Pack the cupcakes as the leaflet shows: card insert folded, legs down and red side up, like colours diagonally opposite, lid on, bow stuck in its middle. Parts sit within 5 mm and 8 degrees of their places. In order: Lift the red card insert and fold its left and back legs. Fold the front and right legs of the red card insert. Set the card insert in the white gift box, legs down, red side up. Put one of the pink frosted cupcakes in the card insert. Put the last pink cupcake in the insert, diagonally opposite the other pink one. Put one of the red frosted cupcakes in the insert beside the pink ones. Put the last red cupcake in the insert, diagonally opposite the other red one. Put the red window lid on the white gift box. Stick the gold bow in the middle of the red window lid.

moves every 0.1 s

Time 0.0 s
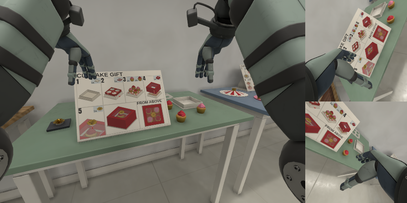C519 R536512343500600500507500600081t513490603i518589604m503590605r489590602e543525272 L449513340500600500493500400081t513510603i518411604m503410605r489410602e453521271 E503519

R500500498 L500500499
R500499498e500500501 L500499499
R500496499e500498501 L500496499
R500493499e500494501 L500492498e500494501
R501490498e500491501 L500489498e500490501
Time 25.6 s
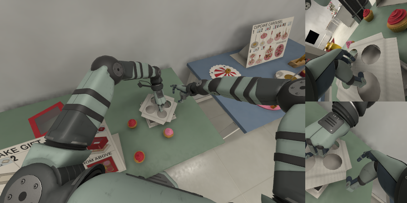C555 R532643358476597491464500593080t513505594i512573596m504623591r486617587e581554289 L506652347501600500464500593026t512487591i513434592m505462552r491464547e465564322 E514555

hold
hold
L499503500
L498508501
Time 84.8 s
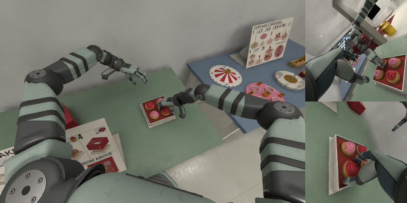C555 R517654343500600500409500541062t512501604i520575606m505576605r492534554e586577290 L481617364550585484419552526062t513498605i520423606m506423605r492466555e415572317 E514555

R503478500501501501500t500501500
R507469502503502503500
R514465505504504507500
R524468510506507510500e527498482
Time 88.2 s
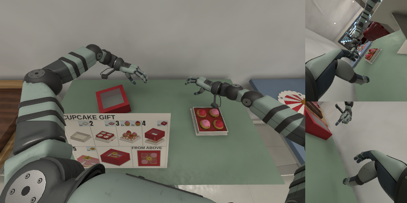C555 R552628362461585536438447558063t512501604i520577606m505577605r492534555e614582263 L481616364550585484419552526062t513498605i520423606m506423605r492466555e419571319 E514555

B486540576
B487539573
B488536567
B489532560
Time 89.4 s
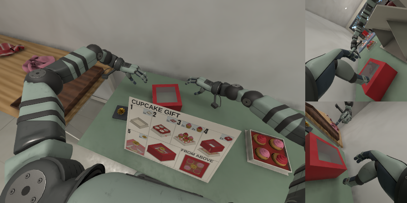C555 R552628362461585536438447558063t512501604i520577606m505577605r492534555e610582267 L481616364550585484419552526062t513498605i520423606m506423605r492466555e414571317 E514555

hold
hold
hold
hold
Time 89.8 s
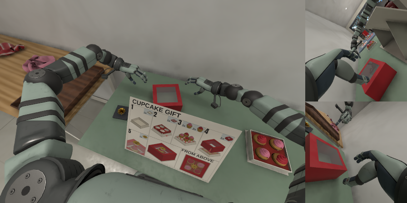C555 R552628362461585536438447558063t512501604i520577606m505577605r492534555e611582267 L481616364550585484419552526062t513498605i520423606m506423605r492466555e414571317 E514555

hold
hold
R501506498t500503500i500499500m500498500 L500506498t500499500m500502500
R502515499t500506500i500496500m500495500 L501516499t500496500i500503500m500505500
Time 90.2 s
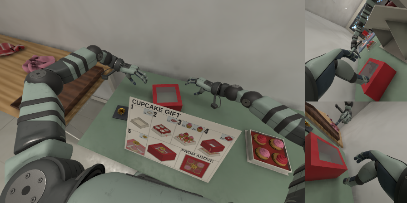C555 R552630362461585536438447558061t512503604i520576606m505576605r492534555e611583268 L481618364550585484419552526061t513498605i520423606m506424605r492466555e414572317 E514555

R503525499 L502528500
R504530499t500504500i500496500m500496500 L503538501t500496500m500504500
R503526499500501500500t500501500i500501500m500499500 L503542501500501499500t500497500i500503500
R502519499t500507500i499498500m500497500r500500499 L503541500
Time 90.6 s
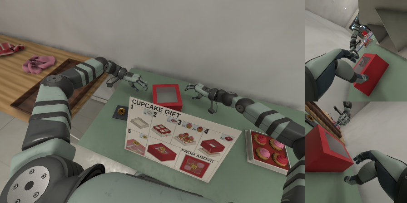C555 R553641362461585536439447558052t512507604i520573606m505571605r492534555e609588268 L482635365550585483420553527053t513493605i520427606m506429605r492466555e418579319 E514555

R501510498t500501500i499500500m500499500r500500501 L502532499500500500500i500503500
Rt500502500m500498500r500500501 L501520498t500498500i499499500m500502500
Rt500498500i500498500m500501500 L500509498t500490499i499502499m500506499r500500499
Rt500498500 L500503498t500499500i500501500m499500500r500500501
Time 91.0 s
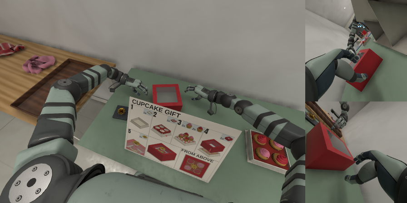C555 R554643362461585536439447558049t512509604i519572606m505570605r492534556e609589269 L483643365550585484419553527045t513488604i519429605m506432605r492466555e422585320 E514555

Rm500501500r500500499 Lt500502500i500501500m500498500r500500501
hold
Lm500499500
hold
L499498498
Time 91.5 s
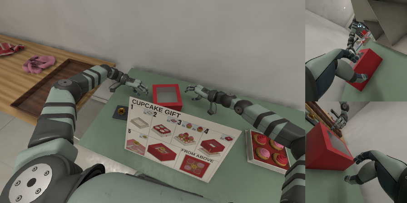C555 R554643362461585536439447558050t512508604i520570606m505571605r492534555e609589269 L483643365550585484419553527050t513491605i520429606m505429605r492466556e422585320 E514555

hold
L499498499
hold
hold
hold
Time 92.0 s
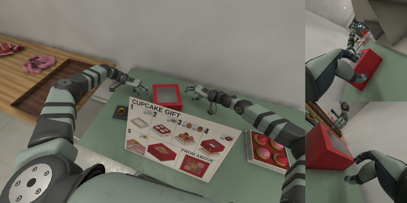C555 R554643362461585536439447558050t512508604i520570606m505571605r492534555e609589269 L482643365550585484419553527050t513492605i520429606m505429605r492466556e422585320 E514555

R499505499 L502505499
R497511499 L504512499
R495518499501500499500 L507519500500501500500
R495521500 L509523501
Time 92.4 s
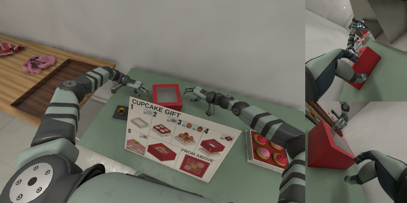C555 R553647362462585537438447558050t512508604i520570606m505571605r492534555e607591270 L484648366550585483420553527050t513492605i520429606m505429605r492466556e426588321 E514555

R493519499 L510520501
R492513498 L510513500500500500500
R491506498 L509506499
R492501498 L508500498500500500500
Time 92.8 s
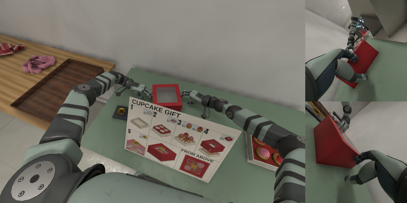C555 R549654362462585537438447558050t512508604i520570606m505571605r492534555e605595271 L488654367550585483420553528050t513492605i520429606m505429605r492466556e433593321 E514555

R494499498 L506499498
R495499498 L504498498
R496496499i501502500e498502502 L503496498e508500501
R496491499i502504500e499501502 L503491498m500497501
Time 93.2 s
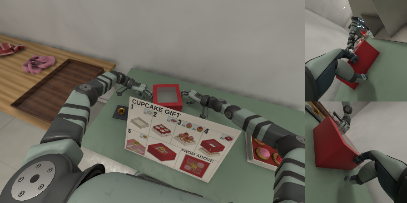C555 R548653362462585537438447558048t512508604i518567605m505571605r492534555e605595271 L490654367550585483420553527048t513492605i520429606m506433605r492466556e434593322 E514555

R497481498500499500500 L502480498m500495501
R497470498i503507500 L501469497
R496458498i503508500 L501459497m499493501
R496451497i503509499 L501452497m499493500
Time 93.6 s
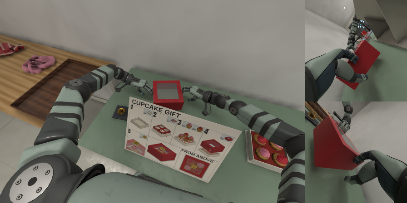C555 R548642362462585537438447558048t512508604i519566605m505571605r492534555e608589270 L490642367550585483420553527048t513492605i520429606m506433605r492466556e428586322 E514555

R496449498i503510499 L502449497m499492500
R496452498 L502452498m499492500
R496461498i503511500e502485500 L502462498m499491500
R496473498 L503475498m499490500
